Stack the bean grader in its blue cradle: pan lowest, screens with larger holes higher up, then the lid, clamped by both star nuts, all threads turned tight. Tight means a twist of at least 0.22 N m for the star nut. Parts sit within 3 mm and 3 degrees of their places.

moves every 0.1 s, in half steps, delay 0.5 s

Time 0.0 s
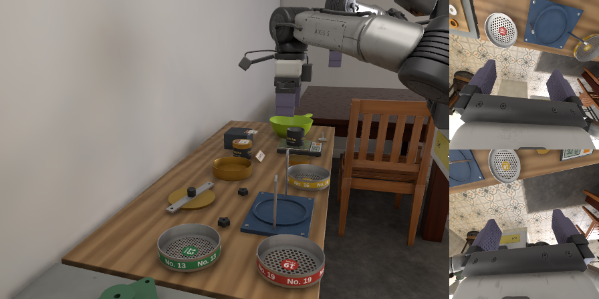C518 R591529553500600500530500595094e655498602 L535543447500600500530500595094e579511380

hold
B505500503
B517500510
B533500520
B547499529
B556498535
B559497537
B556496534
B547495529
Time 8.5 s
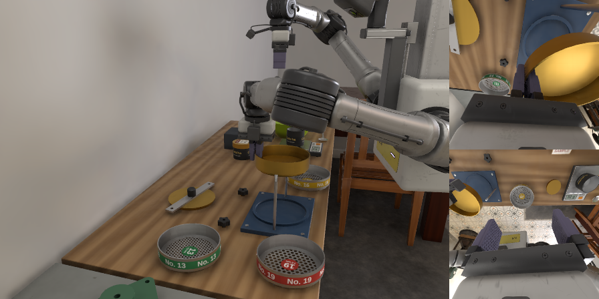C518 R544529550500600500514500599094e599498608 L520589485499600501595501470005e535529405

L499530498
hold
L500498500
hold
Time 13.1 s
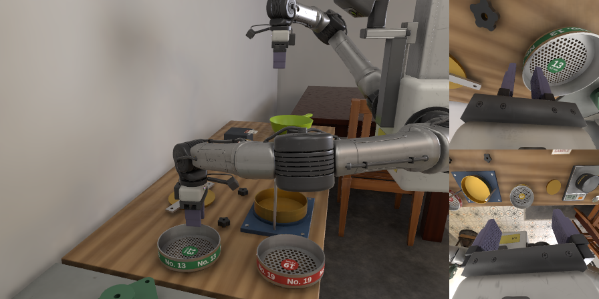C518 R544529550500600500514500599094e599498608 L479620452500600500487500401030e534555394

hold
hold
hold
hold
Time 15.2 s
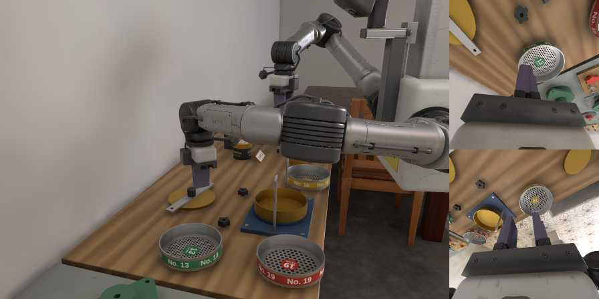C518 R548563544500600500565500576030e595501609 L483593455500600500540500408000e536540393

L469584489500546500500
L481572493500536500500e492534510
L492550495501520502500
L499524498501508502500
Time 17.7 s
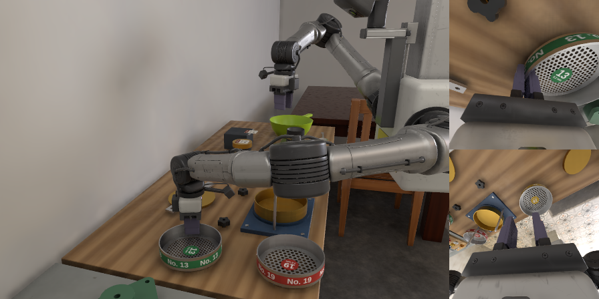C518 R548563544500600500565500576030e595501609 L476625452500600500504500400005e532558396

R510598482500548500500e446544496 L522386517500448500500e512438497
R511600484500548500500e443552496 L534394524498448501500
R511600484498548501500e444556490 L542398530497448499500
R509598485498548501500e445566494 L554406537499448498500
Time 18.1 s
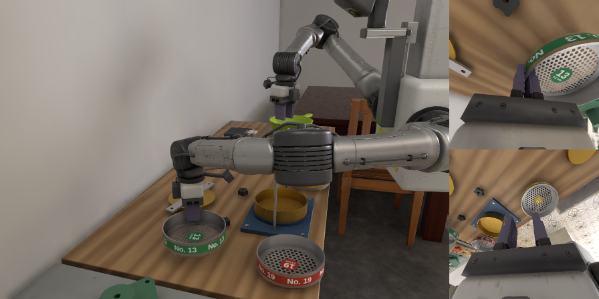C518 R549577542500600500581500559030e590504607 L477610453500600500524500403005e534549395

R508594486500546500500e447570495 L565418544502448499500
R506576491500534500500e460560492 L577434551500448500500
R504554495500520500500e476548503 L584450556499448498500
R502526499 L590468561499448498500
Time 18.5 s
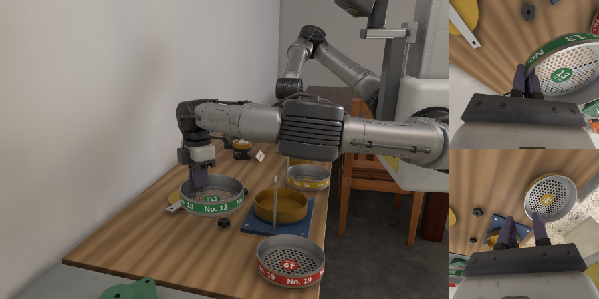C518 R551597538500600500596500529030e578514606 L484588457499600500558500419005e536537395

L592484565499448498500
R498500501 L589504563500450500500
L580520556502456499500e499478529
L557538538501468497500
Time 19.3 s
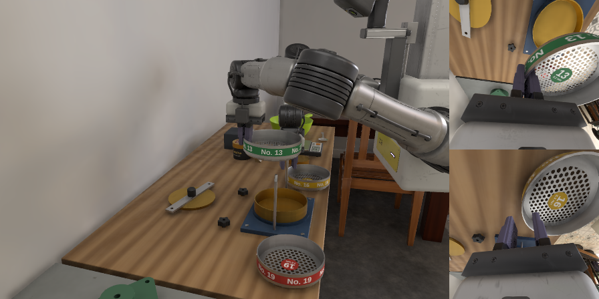C518 R553614536500600500600500504030e569528605 L514573478499600499597501475005e540521400

L501608502e479548511
L502588499
L502564499
L500532500
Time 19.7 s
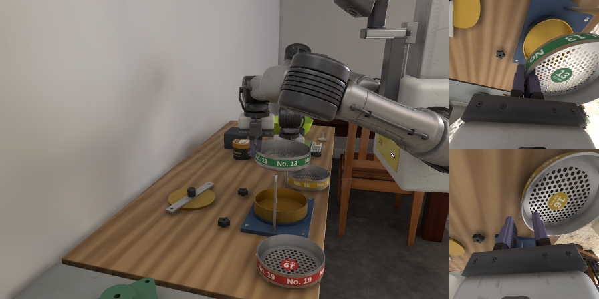C518 R553614536500600500600500505030e569528606 L520585482500600500599500487005e538523403

L500510500
hold
hold
R498518501 L500508500
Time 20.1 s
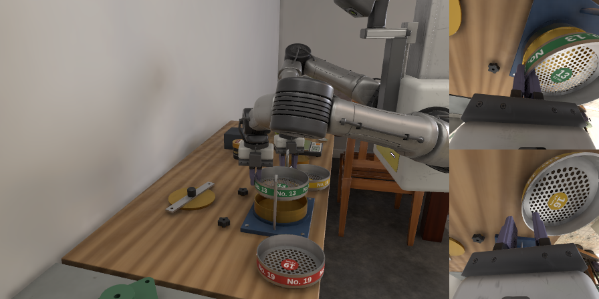C518 R553614536500600500600500505030e569528606 L520607481500600500599500487005e533534405

R498534501 L500516500
R500544500500502500500e485544502 L500520500
R500542500501502502470e487554510 L499518498
R500536500 L500514500
R500526500 L500510500500500500525
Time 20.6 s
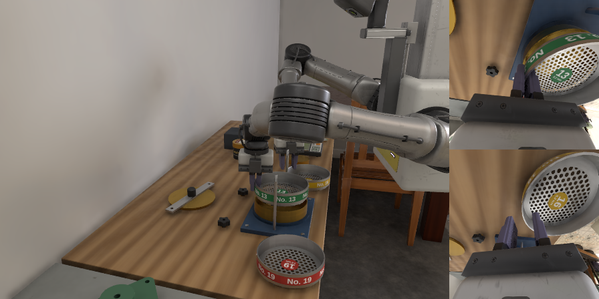C518 R553614536500600500600500505030e569529605 L520608481500600500599500487005e533536405

R500514500 L500506500
hold
hold
R500500500
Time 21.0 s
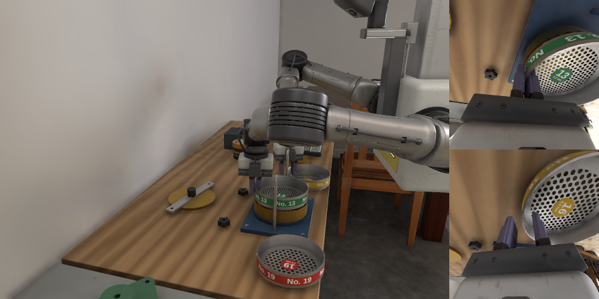C518 R552622536500600500600500504030e567536606 L520612481500600500599500487005e532537406

hold
hold
hold
R500472500 L500472500
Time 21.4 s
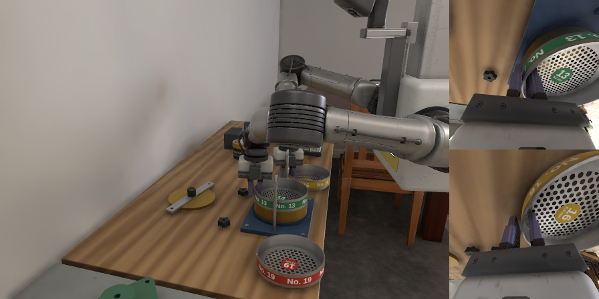C518 R552625536500600501600500504010e565539606 L520613481500600500599500487022e532538406

R500440500 L501442497500502500500
R497406499 L500418486500508500500e521452477
R495390496499500498500 L501412468500518500500
R490382485499504498500e531428497 L501410445499524498500
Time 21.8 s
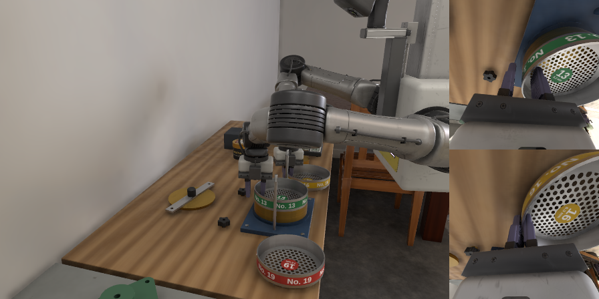C518 R552625536500600501600500504005e565539606 L520613481500600500599500487030e532538406

R486384474499508498500 L504414427499526498500
R477390460500512500500 L504422412500528500500
R469398451500514500500 L505434402500528500500
R462406439500518500500e486446440 L505454395500528500500e560502408
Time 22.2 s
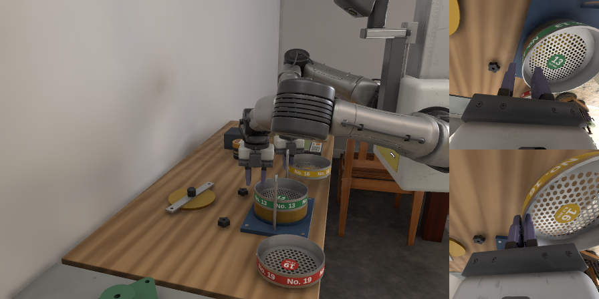C518 R552609536499600500600501504005e571530608 L520599479500600500598500481030e535530401

R455416429500522500500e480448430 L506476393499528498500e561512412
R450428420500524500500e472456418 L505510398497526499500
R446438414500526500500e468468411 L505544410498526501500
R443454408500528500500e464476405 L504576431500526500500
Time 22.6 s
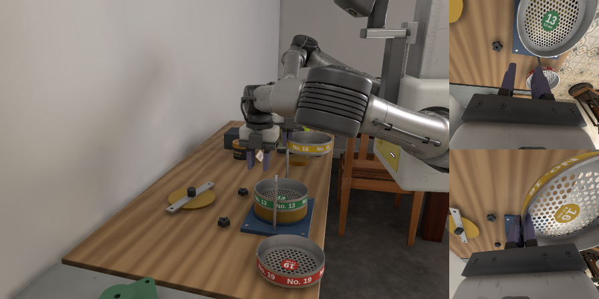C518 R548586529499600500600501496005e573517603 L521583462500600500593500462030e545527384

R441472405500530500500e462486398 L503598451500528500500
R442502407500528500500e458502399 L501610468500528500500
R444532415500526500500e458518406 L500612481500526500500
R457566430498522501500e460532424 L502592492500520500500
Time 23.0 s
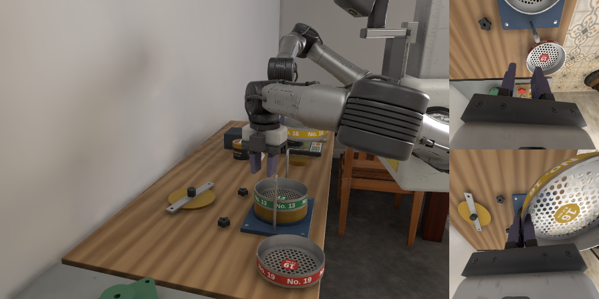C518 R538571513500600500598500479005e568508587 L522584441500600500584500445030e557532367

R469592451498516501500e462544443 L501566497500512500500
R482612476e464552466 L501534502
R492614491e468554482 L498512501
R498596501e476544492
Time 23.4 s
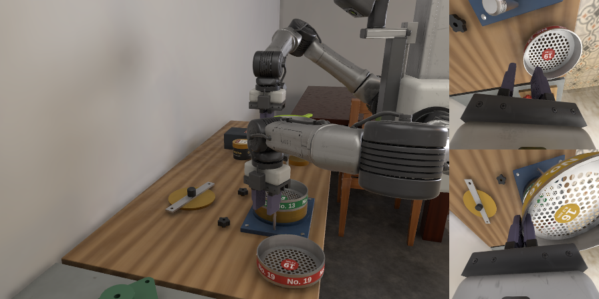C518 R528569497500600501593500462005e562506572 L522602434500600500573500432030e559540362

R501570502499500498500
R501536502
hold
hold
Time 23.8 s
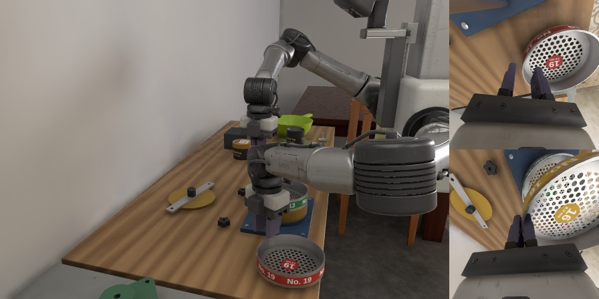C518 R522587487499600500589501454005e554514558 L523614433500600500567500426030e557546362

hold
hold
R500508500 L502518499
R499518503 L502536499
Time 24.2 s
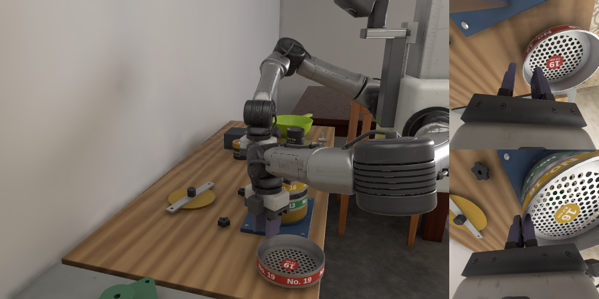C518 R522600487500600500588500453005e551521557 L523614433500600500568500426030e557546362

R501522502 L503546501
R501520502 L501544502500500500470
R500514500 L500536500
R499510498500500500525 L499526498
R499504498 L499514498
L500506500
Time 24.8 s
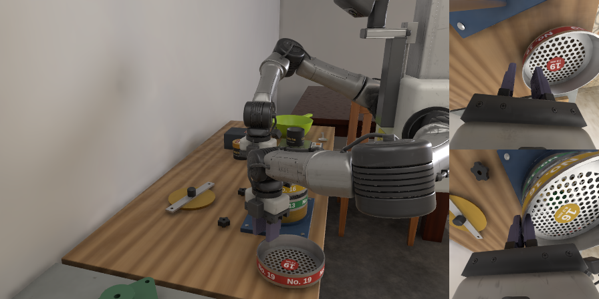C518 R522602488500600500589500454005e550522557 L523617433500600500568500426030e557548362

R500502500
hold
hold
hold
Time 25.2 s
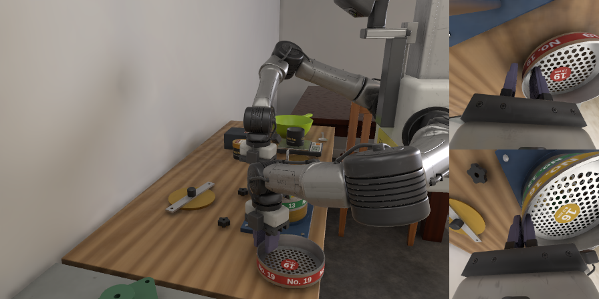C518 R522605488500600500589500454005e549524556 L523625433500600500568500426016e555551363

hold
hold
hold
R500474500 L500474500
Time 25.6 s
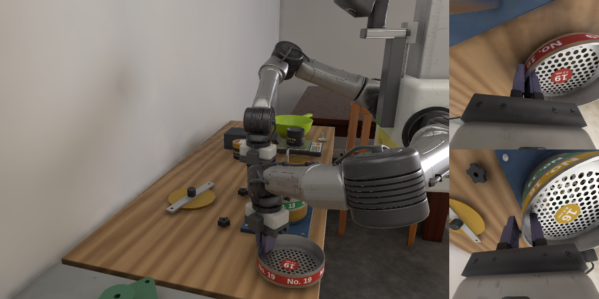C518 R522605488500600500589500454028e549524556 L523626433500600500568500426005e555552363

R498450501500498500500 L500444500
R489442502500488500500 L499414498e515460493
R476454508500474500520 L500396500
R448472518500454500500 L498386501
R421492528500438500500 L498388501499498498500
R404512534500426500500 L498390504500476500500e512454504
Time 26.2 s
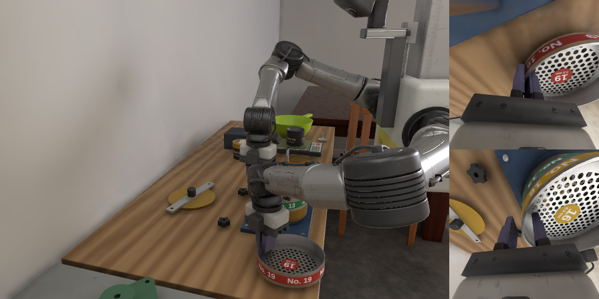C518 R522604488500600500589500453030e550524557 L523624433500600500568500426005e556551363

R398522538500422500500 L499390513500452500500e506450510
R398532538500420500500 L500398533500430500500e493444526
R400538536500418500500 L501410554499420498500e478438544
R400544536501418502500 L499434578499414498500e465436564
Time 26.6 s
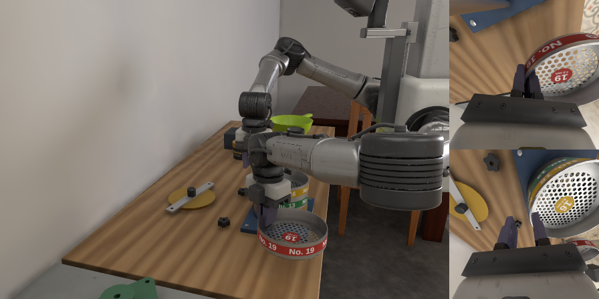C518 R517594489500600500595500470030e551522559 L523604433500600500568500426005e559543361

R404546534499420503500 L499456597500412500500e457438579
R411550532499424503500 L499484607500412500500e451446592
R423552527501432502500 L499504607500414500500e452456593
R448548516501450502500 L501524592500422500500e459472585
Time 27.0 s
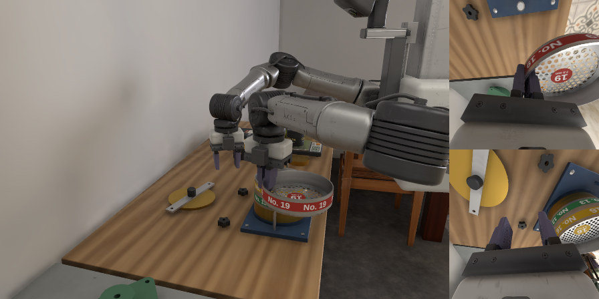C518 R494599498501600500596499529050e545538559 L523580437500600500590500456005e559530366

R475538506501472502500 L501538570502436499500e466488566
R493522500501488502500 L501558539502460499500e474508538
R499510498 L500572514502482499500e477524517
L500572500e482530504
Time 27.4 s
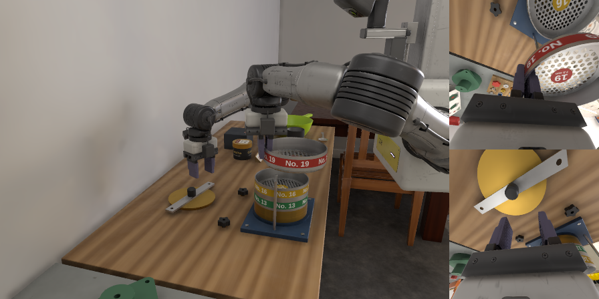C518 R476608505500600500566500575050e542552549 L523573457500600500599500517005e550519383

L499558498
L500532500
L500512500
hold
